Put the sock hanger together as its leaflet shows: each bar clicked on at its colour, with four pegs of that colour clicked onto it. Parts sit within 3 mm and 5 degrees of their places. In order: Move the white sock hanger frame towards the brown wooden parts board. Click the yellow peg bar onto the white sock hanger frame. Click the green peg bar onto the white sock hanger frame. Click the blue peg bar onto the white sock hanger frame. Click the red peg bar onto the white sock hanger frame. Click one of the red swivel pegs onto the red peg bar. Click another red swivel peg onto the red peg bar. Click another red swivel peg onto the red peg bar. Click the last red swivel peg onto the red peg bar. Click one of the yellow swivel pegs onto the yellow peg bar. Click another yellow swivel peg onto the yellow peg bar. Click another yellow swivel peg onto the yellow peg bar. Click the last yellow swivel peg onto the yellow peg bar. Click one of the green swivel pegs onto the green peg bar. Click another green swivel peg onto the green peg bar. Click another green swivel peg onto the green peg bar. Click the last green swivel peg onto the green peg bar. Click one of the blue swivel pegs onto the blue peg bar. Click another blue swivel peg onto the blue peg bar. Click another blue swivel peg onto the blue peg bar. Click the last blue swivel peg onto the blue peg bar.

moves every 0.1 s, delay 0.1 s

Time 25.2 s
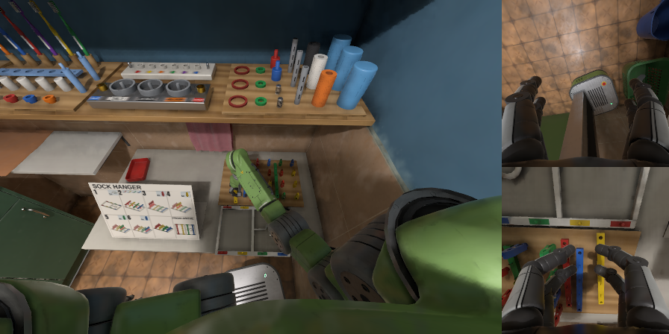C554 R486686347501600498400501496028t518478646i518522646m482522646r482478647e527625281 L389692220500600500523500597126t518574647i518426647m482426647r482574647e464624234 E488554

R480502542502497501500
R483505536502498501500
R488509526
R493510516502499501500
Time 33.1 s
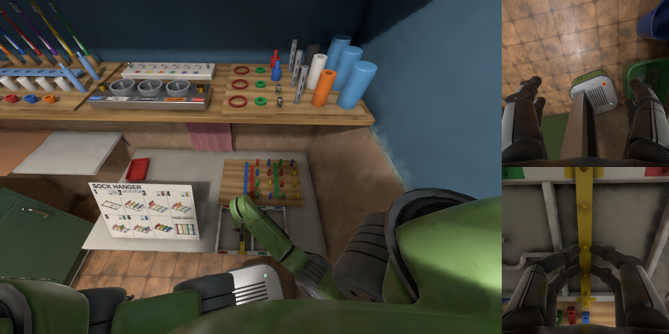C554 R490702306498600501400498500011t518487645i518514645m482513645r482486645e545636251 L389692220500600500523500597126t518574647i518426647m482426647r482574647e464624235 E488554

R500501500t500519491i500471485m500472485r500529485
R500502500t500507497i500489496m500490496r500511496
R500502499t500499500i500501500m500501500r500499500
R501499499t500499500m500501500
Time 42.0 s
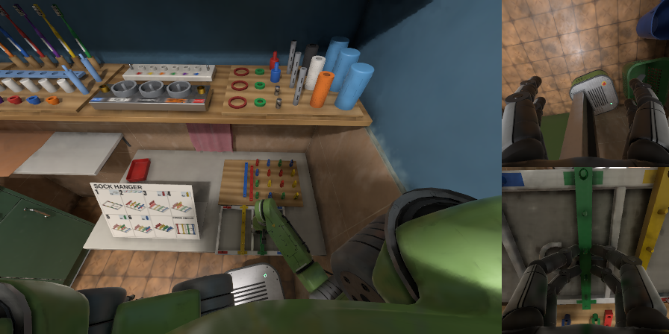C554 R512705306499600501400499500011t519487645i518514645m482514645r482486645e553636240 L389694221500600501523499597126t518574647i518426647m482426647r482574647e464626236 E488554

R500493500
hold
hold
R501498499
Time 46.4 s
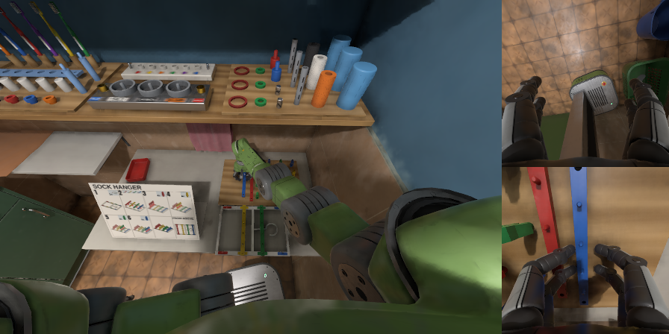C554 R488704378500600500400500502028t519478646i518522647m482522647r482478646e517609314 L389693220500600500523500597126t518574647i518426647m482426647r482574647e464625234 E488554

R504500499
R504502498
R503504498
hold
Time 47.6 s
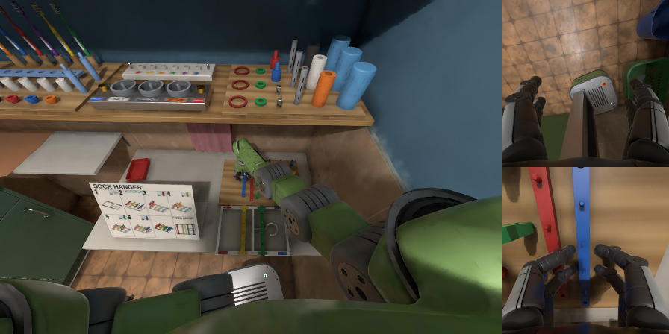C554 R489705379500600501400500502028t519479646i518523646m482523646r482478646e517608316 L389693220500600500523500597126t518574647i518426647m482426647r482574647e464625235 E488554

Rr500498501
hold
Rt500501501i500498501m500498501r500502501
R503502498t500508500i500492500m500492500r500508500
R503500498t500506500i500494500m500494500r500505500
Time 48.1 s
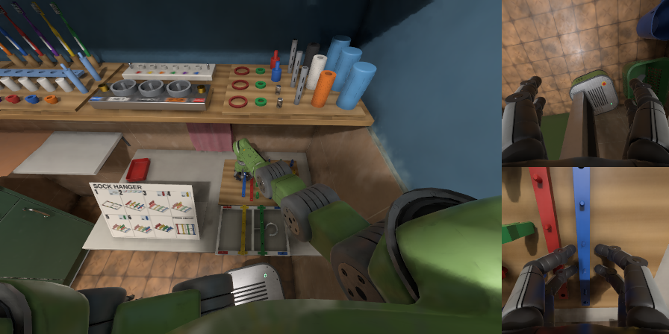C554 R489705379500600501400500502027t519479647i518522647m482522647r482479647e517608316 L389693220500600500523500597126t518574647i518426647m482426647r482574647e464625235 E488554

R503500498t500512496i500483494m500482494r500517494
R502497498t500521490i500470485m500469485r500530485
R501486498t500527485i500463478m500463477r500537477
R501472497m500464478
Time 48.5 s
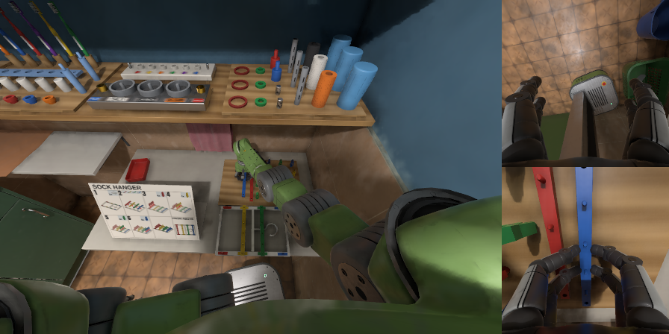C554 R489704378500600500400500502012t519487646i518515645m482514646r482486646e518611313 L389693220500600500523500597126t518574647i518426647m482426647r482574647e464625234 E488554

R504461493t500525486r500536478
R508457486
R517468473
R526484459
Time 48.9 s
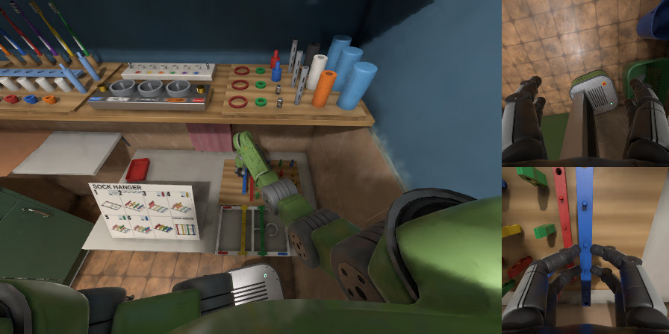C554 R491688374500600501400500502012t519487645i518515645m482514645r482487645e522617305 L389693220500600500523500597126t518574647i518426647m482426647r482574647e464625234 E488554

R531495452
R532498451
R531500451
R531501451
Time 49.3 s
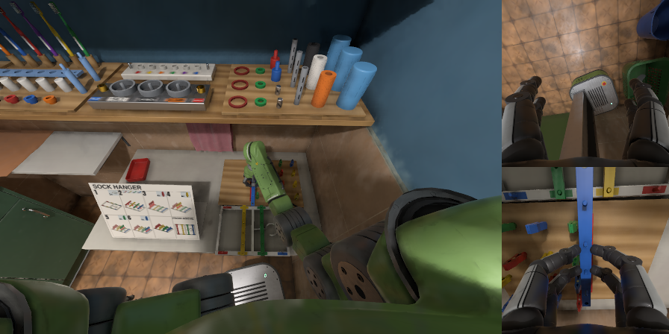C554 R504686355499600502400499502012t519487645i518514645m482514645r482487645e531628285 L389693220500600500523500597126t518574647i518426647m482426647r482574647e464625235 E488554

R531501451
R531501450499499499500
R531501451
R531501451
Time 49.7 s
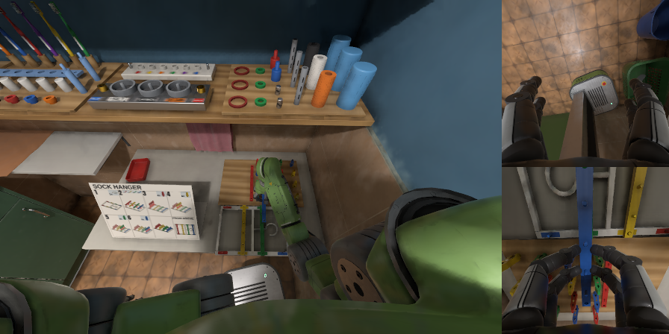C554 R516686335500600502400500501011t519487645i518514645m482514645r482487645e540633264 L389693220500600500523500597126t518574647i518426647m482426647r482574647e464625235 E488554

R531501451
R531502451
R529507454499499500500
R525514460
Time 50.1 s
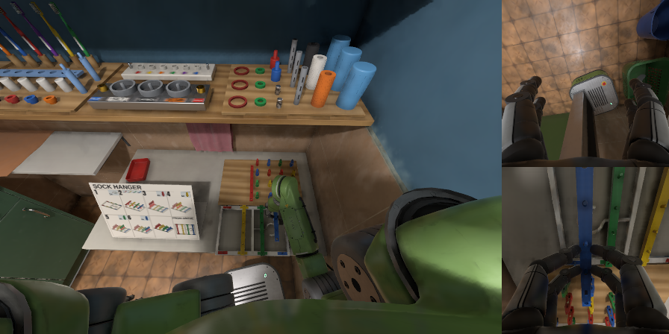C554 R529686315499600502400499501011t519487645i518514645m482514645r482487645e547633243 L389693220500600500523500597126t518574647i518426647m482426647r482574647e464625235 E488554

R516521474
R507525487499500499500
R503522496
R501515500
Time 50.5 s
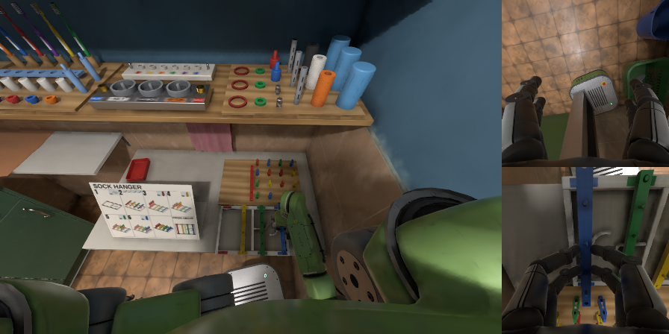C554 R535695306500600500400500500011t519487645i518514645m482514645r482487645e549632231 L389693220500600501523500597126t518574647i518426647m482426647r482574647e464625235 E488554

R500509501
R500507499
hold
hold
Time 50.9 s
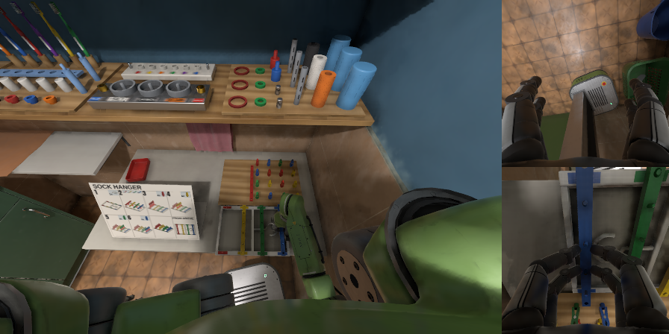C554 R535699306500600500400500500011t519487645i518514645m482514645r482487645e549633230 L389693220500600500523500597126t518574647i518426647m482426647r482574647e464625235 E488554

hold
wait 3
R500500501
hold
hold
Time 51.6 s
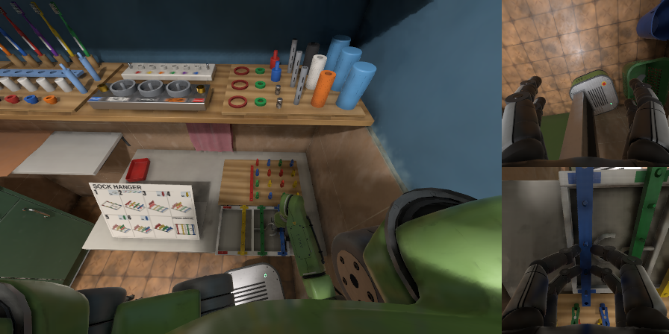C554 R535699306500600500400500500011t519487645i518514645m482514645r482487645e549633230 L389693220500600500523500597126t518574647i518426647m482426647r482574647e464625235 E488554

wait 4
R500502501
R500504502499499499500
R500505501
R500506500
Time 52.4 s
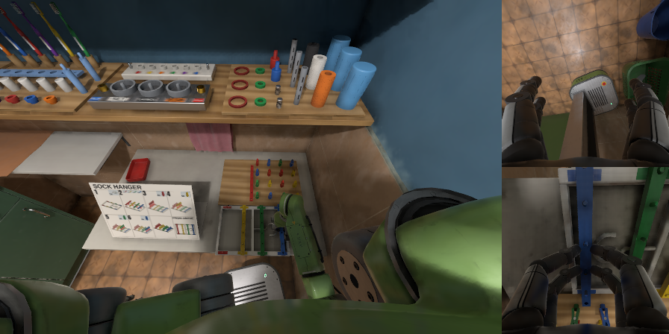C554 R535700307500600500400500500011t519487645i518514645m482514645r482487645e549634231 L389693220500600500523500597126t518574647i518426647m482426647r482574647e464625235 E488554

R500508499
R500509500
R500512500
R500513500
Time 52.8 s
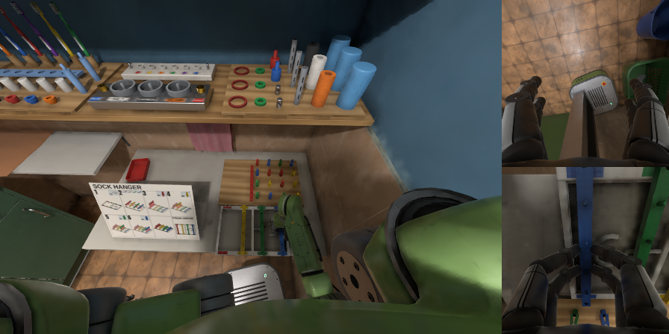C554 R535703307501600500400501500011t519487645i518514645m482514645r482487645e549634232 L389693220500600500523500597126t518574647i518426647m482426647r482574647e464625235 E488554

R501511499
R501509499
R501501499
R501494499
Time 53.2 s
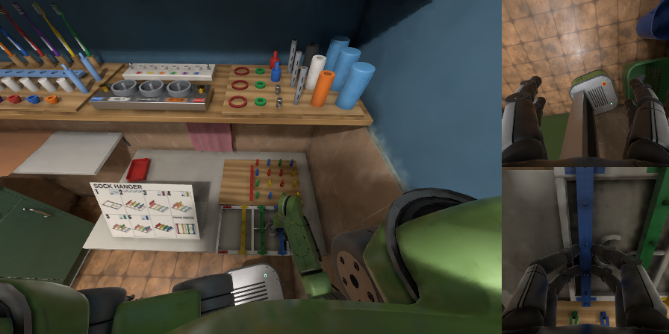C554 R535705308501600501400501499011t519487645i518514645m482514645r482487645e549635233 L389693221500600501523499597126t518574647i518426647m482426647r482574647e464626236 E488554

R501493500
hold
R500497499
hold
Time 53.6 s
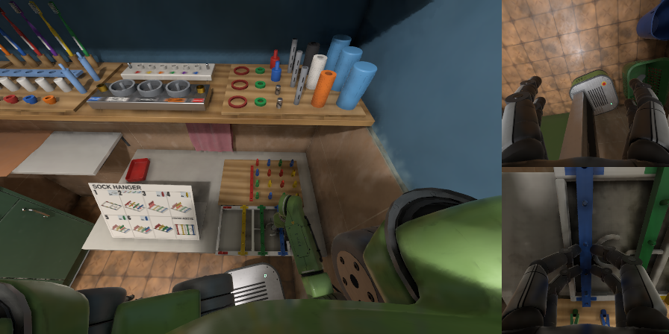C554 R535703306501600500400501499011t519487645i518515645m482514645r482487645e549634231 L389693220500600500523500597126t518574647i518426647m482426647r482574647e464625234 E488554

hold
hold
R500501500t500519491i500472486m500472486r500528486
R500503500t500507497i500490496m500490496r500510496
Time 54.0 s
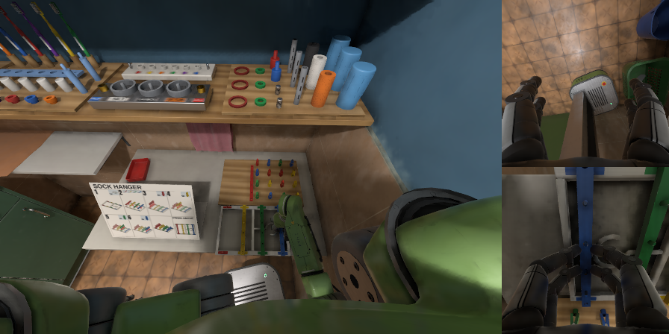C554 R535703307501600500400501500011t519487645i518515645m482514645r482487645e549634232 L389693220500600500523500597126t518574647i518426647m482426647r482574647e464625235 E488554

Rt500499500i500501500m500501500r500499500
R500498500t500499500
R500487500t500499500i500501500m500501500r500499500
R499474501t500498500i500501500m500501500r500499500
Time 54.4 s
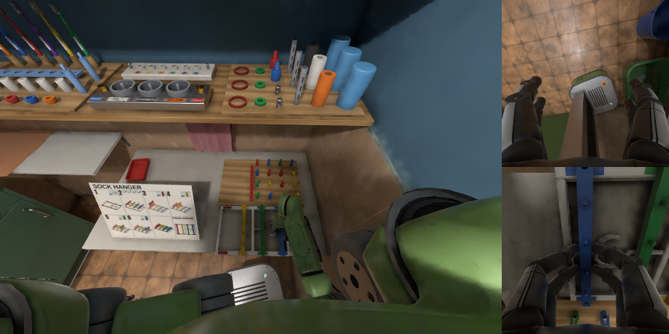C554 R535703307501600500400501500016t519485646i518517646m482516646r482484646e549634232 L389693220500600500523500597126t518574647i518426647m482426647r482574647e464625235 E488554

R496465508t500495500i500504500m500504500r500495500
R491463518t500495500m500505500r500494500
R483472533t500496500i500504500
R478485544t500497501i500503501m500503501r500497501
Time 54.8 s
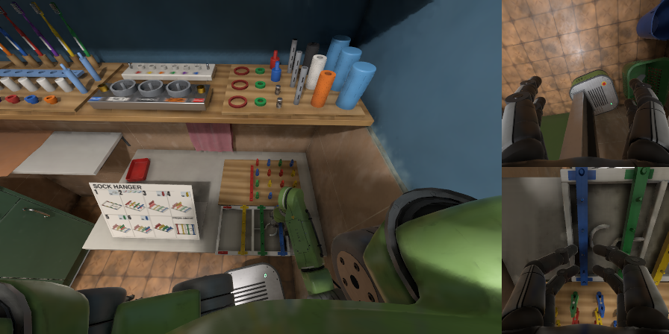C554 R533690311501600500400501500023t519481646i518520646m482519646r482481646e548633236 L389693220500600500523500597126t518574647i518426647m482426647r482574647e464625235 E488554

R475494550500501500500
R475498551
R475499550
R475499549
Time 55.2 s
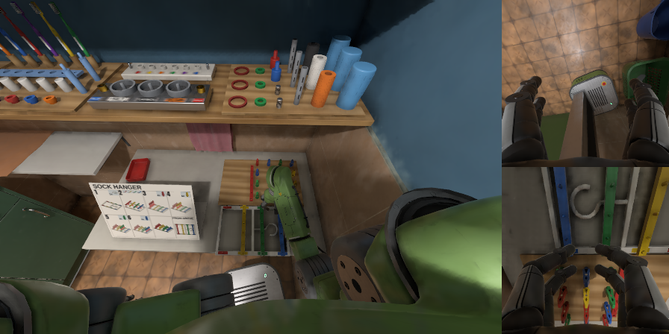C554 R523687330501600500400501500029t519478647i518523647m482522647r482478647e543634257 L389693220500600500523500597126t518574647i518426647m482426647r482574647e464625235 E488554

R475499549501501501500
R475499548
R475499549501501501500
R476500548
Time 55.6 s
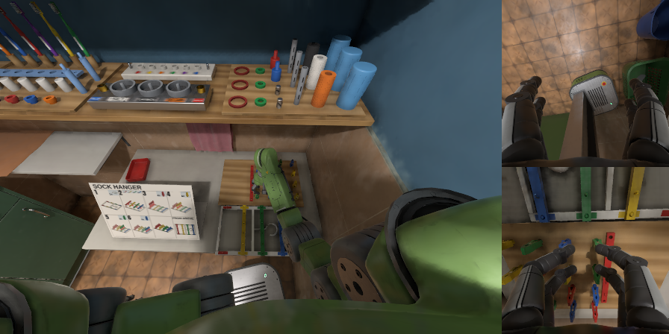C554 R512686351501600499400501501029t519478647i518523647m482522647r482478647e536631278 L389693220500600500523500597126t518574647i518426647m482426647r482574647e464625235 E488554

R478500544
R481500537
R486500528502501501500
R490501519
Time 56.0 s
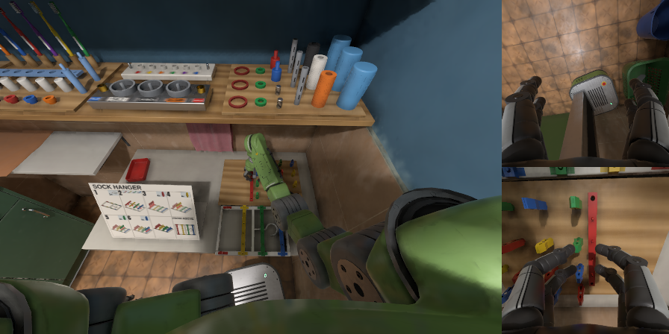C554 R504686367501600499400501502029t519478647i518523647m482522647r482478647e529623297 L389693220500600500523500597126t518574647i518426647m482426647r482574647e464625234 E488554

R495501509
R499500502
hold
hold
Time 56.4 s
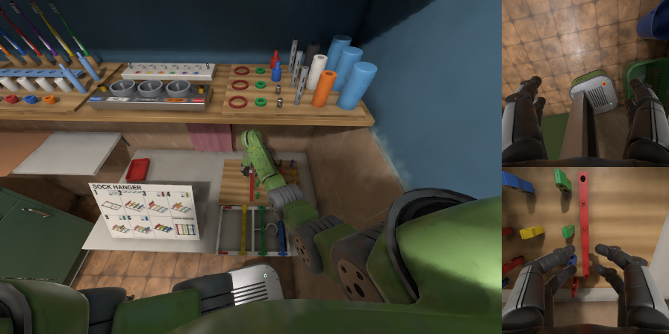C554 R500687374500600500400500503029t519478647i518523647m482522647r482478647e526620302 L389693220500600500523500597126t518574647i518426647m482426647r482574647e464625234 E488554

hold
hold
R501500499
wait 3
R501515498
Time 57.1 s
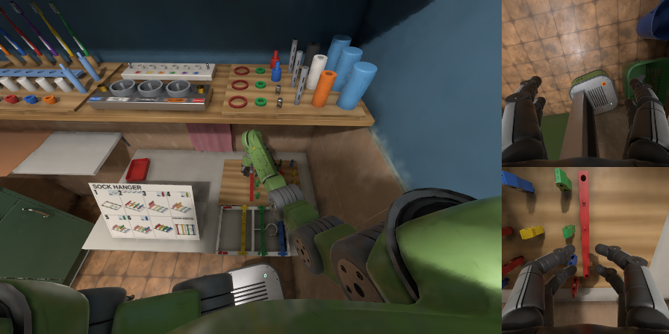C554 R500687374500600500400500503029t519478647i518523647m482522647r482478647e527620302 L389693220500600500523500597126t518574647i518426647m482426647r482574647e464625234 E488554

R501531498500499500500
R500537498
R500533500
R500525499
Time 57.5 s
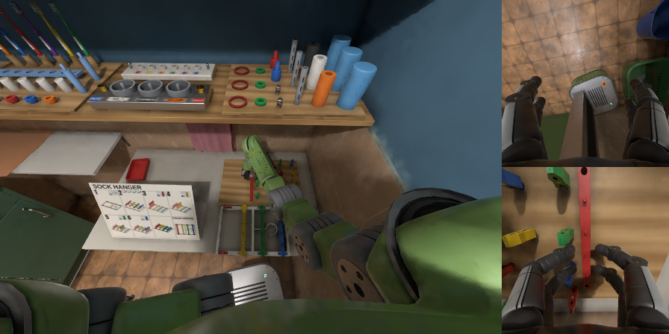C554 R500697374500600500400500502029t519478647i518523647m482522647r482478647e526621303 L389693220500600500523500597126t518574647i518426647m482426647r482574647e464625234 E488554

R501515499
R501506499
hold
hold
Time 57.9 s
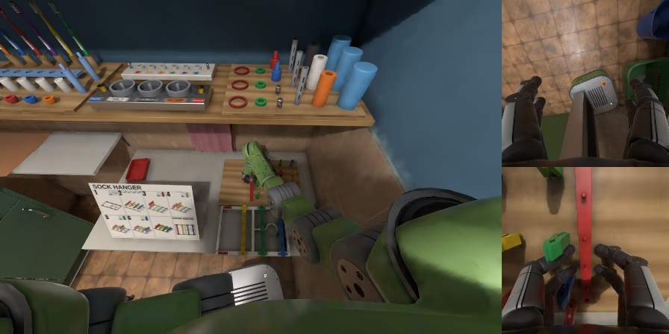C554 R500705374500600500400500502029t519478647i518523647m482522647r482478647e526621304 L389693220500600500523500597126t518574647i518426647m482426647r482574647e464625234 E488554

hold
Rt500503500i500497500m500497500r500503500
Rt500509500i500491500m500491500r500509500
Rt500503499i500496499m500496499r500504499
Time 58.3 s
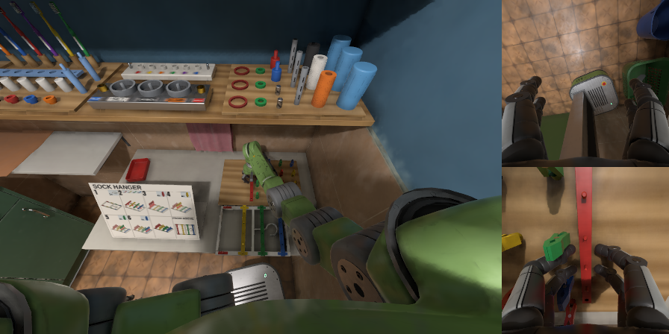C554 R500705374500600500400500502026t519480647i518521647m482521647r482479647e526621304 L389693220500600500523500597126t518574647i518426647m482426647r482574647e464625234 E488554

Rt500512496i500483494m500483494r500517494
Rt500521490i500470485m500470485r500530485
R500499499t500527486i500463479m500462478r500537478
R500497499m500464478
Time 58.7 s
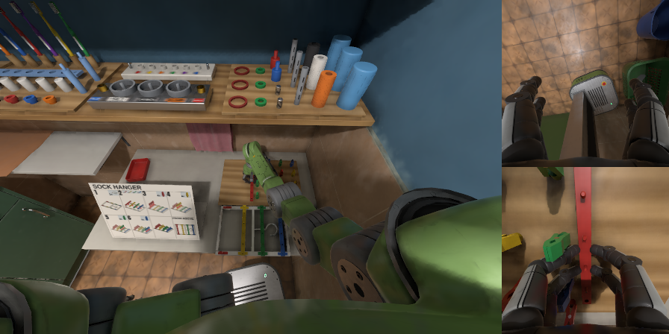C554 R500705374500600500400500502012t519486645i518514645m482514645r482486645e526621304 L389693220500600500523500597126t518574647i518426647m482426647r482574647e464625234 E488554

R500486499
R500472498m500465479
R498461494i500465479
R495458487
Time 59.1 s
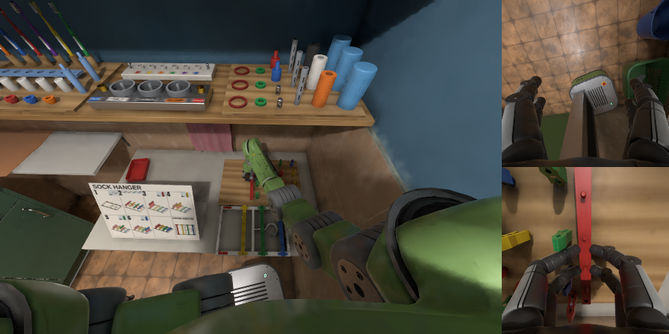C554 R500697374500600501400500502012t519486645i518514645m482514645r482486645e526622302 L389693220500600500523500597126t518574647i518426647m482426647r482574647e464625234 E488554

R487468473499500500500
R479483458
R475494450
R475498448
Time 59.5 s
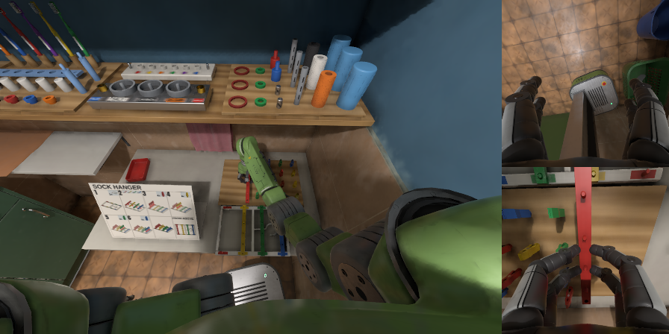C554 R494686361500600501400500502012t519486645i518514645m482514645r482486645e527625293 L389693220500600500523500597126t518574647i518426647m482426647r482574647e464625234 E488554

R475500448
R475501448
R475500449
R475500449500499500500
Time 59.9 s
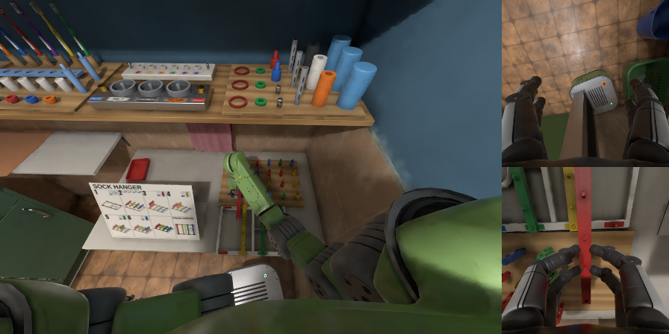C554 R483686340500600501400500502012t519486645i518514645m482514645r482486645e527631279 L389693220500600500523500597126t518574647i518426647m482426647r482574647e464625235 E488554

R475500449
R476502449e503503478
R477506452e503503482
R479512457e502504485
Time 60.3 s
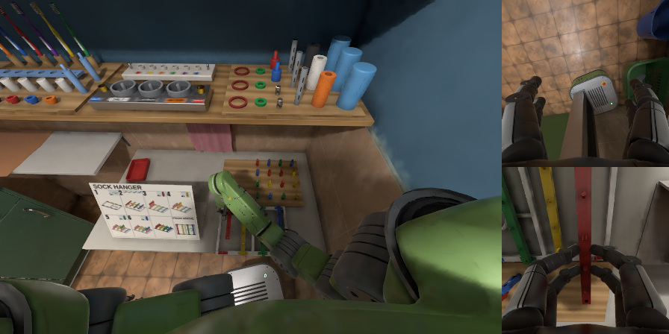C554 R473687319501600502400501501012t519486645i518514645m482514645r482486645e529634268 L389693220500600500523500597126t518574647i518426647m482426647r482574647e464626235 E488554

R487520472
R495524487
R499521496
R500515499
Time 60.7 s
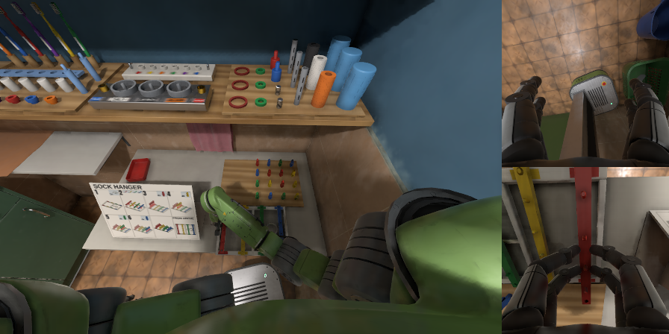C554 R468695309501600501400501501011t519486645i518514645m482514645r482486645e529636263 L389693220500600500523500597126t518574647i518426647m482426647r482574647e464625235 E488554

R501509500
R501506500
R501503499
hold
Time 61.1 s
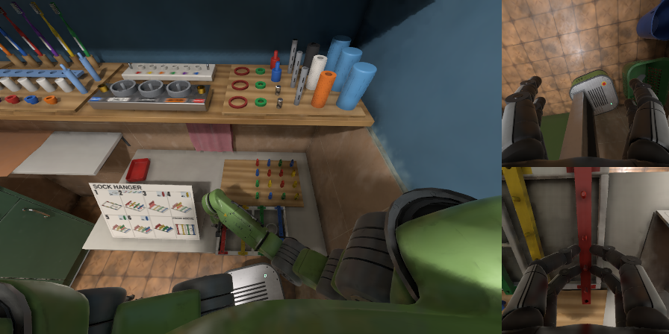C554 R468699309500600501400500501011t519486645i518514645m482514645r482486645e530637263 L389693220500600500523500597126t518574647i518426647m482426647r482574647e464625235 E488554

hold
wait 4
R501502499499500500500
R501504499
R501505500
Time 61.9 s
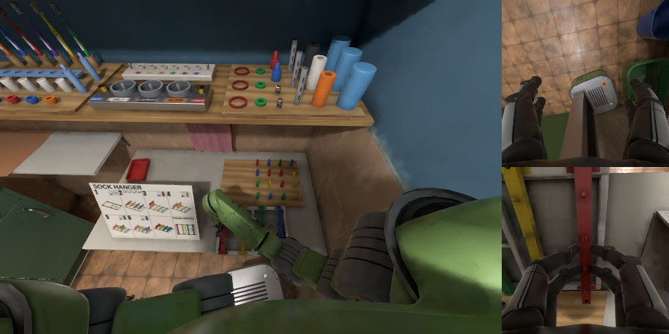C554 R468700309500600500400500501011t519486645i518514645m482514645r482486645e530637263 L389693220500600500523500597126t518574647i518426647m482426647r482574647e464625235 E488554

R501506500
R501508499
R500510499
R500512499
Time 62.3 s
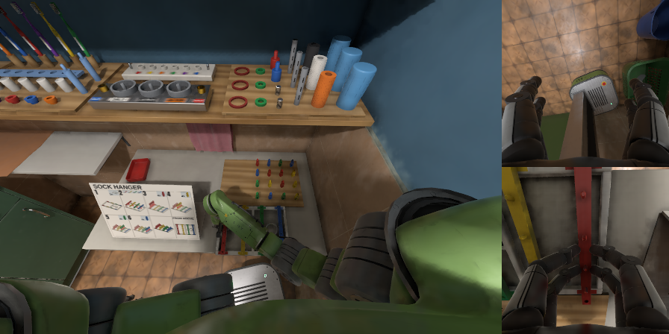C554 R468703309500600500400500501012t519486645i518514645m482514645r482486645e529637263 L389693220500600500523500597126t518574647i518426647m482426647r482574647e464625235 E488554

R501513500
R502511499
R502509499500500499500
R502501499
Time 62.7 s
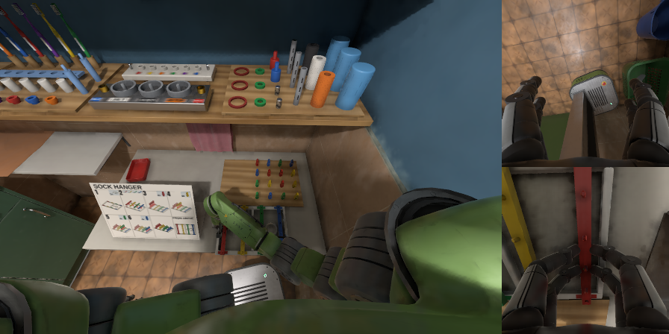C554 R467705310500600500400500501011t519486645i518514645m482514645r482486645e528638265 L389693220500600501523499597126t518574647i518426647m482426647r482574647e464626236 E488554

R502494499
R501493500
R501494500
hold
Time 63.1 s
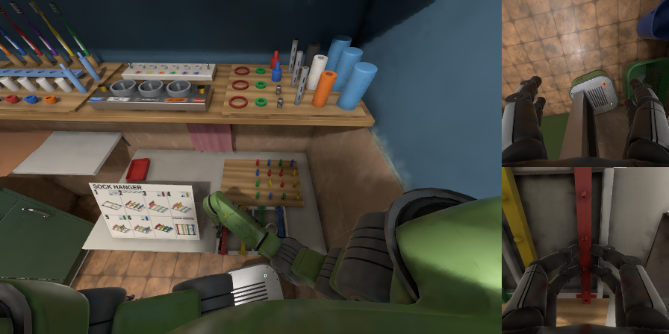C554 R468703309501600500400501501011t519486645i518514645m482514645r482486645e530637263 L389693220500600500523500597126t518574647i518426647m482426647r482574647e465625234 E488554

hold
hold
hold
R500501500t500519491i500472486m500472486r500528486
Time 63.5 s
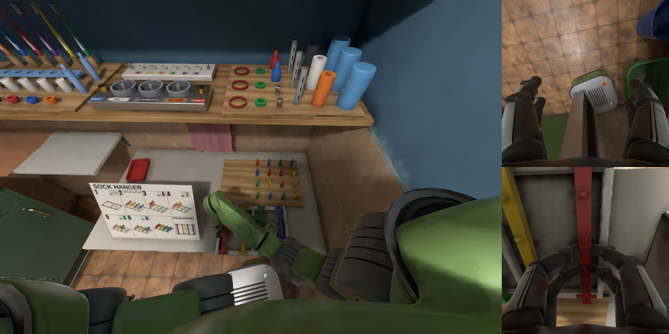C554 R468703309501600500400501501011t519486645i518514645m482514645r482486645e529637264 L389693220500600500523500597126t518574647i518426647m482426647r482574647e464625235 E488554

R500502500t500507497i500490496m500490496r500510496
Rt500499500i500501500m500501500r500499500
R501498499t500499500m500501500
R501487499t500499500i500501500m500501500r500499500
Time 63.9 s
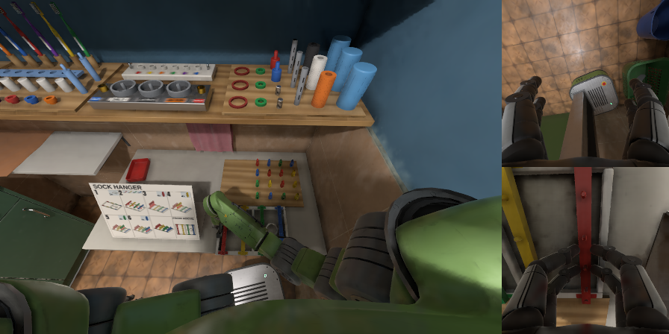C554 R468704309501600500400501501014t519485646i518515646m482515646r482485646e529637263 L389693220500600500523500597126t518574647i518426647m482426647r482574647e464625235 E488554

R501473500t500498499i500501499m500501499r500499499
R504462503t500494500i500505500m500506500r500494500
R510459509t500489501i500512501m500512501r500488501
R521467521501500500500t500490501m500511501
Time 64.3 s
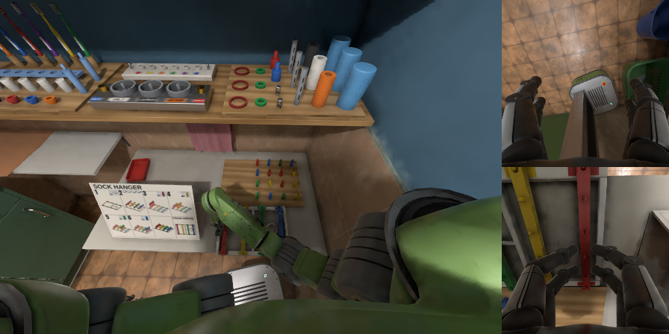C554 R468696310500600500400500501018t519483645i518516645m482516645r482484645e530636263 L389693220500600500523500597126t518574647i518426647m482426647r482574647e464625235 E488554

R531479532503500499500i500508501r500493501
R537489538504501499500
R539495540506501499500m500502500r500498500
R539499541507501499500
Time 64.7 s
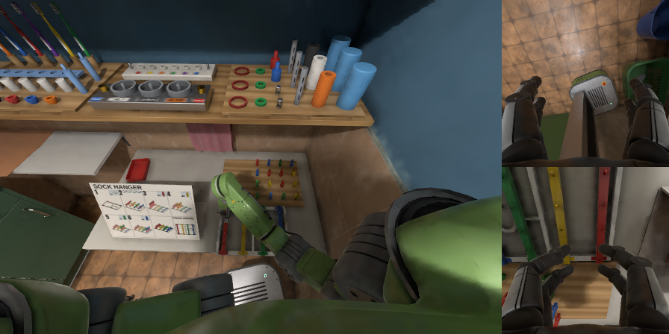C554 R479684322500600504400500501040t519472646i518528647m482528646r482472647e532634265 L389693220500600500523500597126t518574647i518426647m482426647r482574647e464625235 E488554

R539499540508501499500
R540499540509501499500
R540499540510500499500
R539499540511500499500
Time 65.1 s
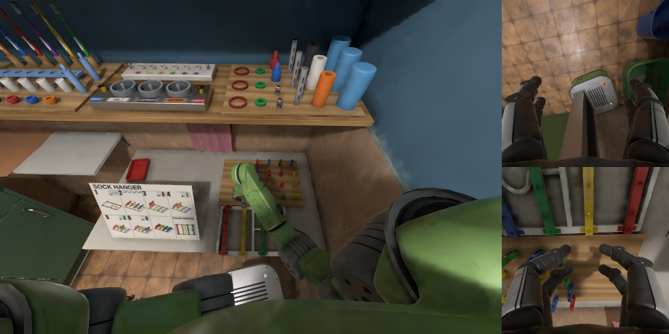C554 R495684339501599514400500502041t519472646i518528647m482529646r482471647e536635266 L389693220500600500523500597126t518574647i518426647m482426647r482574647e464625235 E488554

R539499540511501500500
R539499540511501500500
R539499540511501499500
R539499540510501499500
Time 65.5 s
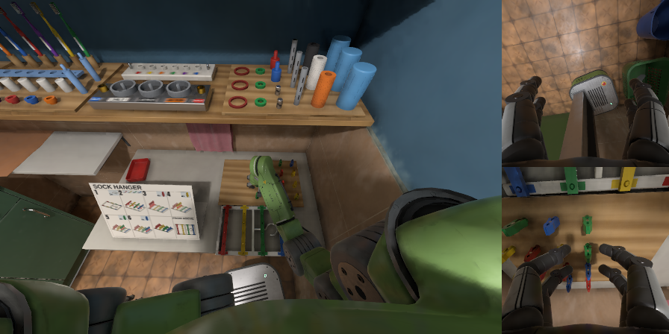C554 R511683357500596528400500503041t519472646i518528647m482529646r482471647e538636268 L389693220500600500523500597126t518574647i518426647m482426647r482574647e464625235 E488554

R539498540510501499500
R539498540510501499500
R538499539509501499500
R538499539509501500500
